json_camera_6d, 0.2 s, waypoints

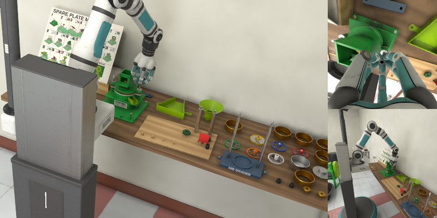R -111 -139 1983, -25 79 56, 52 60 -61, 12, tips 0 -14 146, 13 -4 146, 8 11 146, -8 11 146, -14 -5 146. Base. Camera 1119, 13 -84 -53
{"arm": {"position": [-0.111, -0.139, 1.983], "rotation": [0.816, -0.137, 0.562, 0.521, 0.599, -0.609], "gripper": 0.012, "thumb": [0.000, -0.014, 0.146], "index": [0.013, -0.004, 0.146], "middle": [0.008, 0.011, 0.146], "ring": [-0.008, 0.011, 0.146], "little": [-0.014, -0.005, 0.146]}, "base": [0.000, 0.000, 0.000]}

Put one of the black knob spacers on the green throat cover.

{"arm": {"position": [-0.112, -0.137, 1.984], "rotation": [0.816, -0.137, 0.562, 0.521, 0.598, -0.609], "gripper": 0.000, "thumb": [0.000, -0.006, 0.140], "index": [-0.003, 0.000, 0.137], "middle": [-0.001, -0.001, 0.137], "ring": [0.000, -0.001, 0.137], "little": [0.001, 0.000, 0.137]}, "base": [0.000, 0.000, 0.000]}
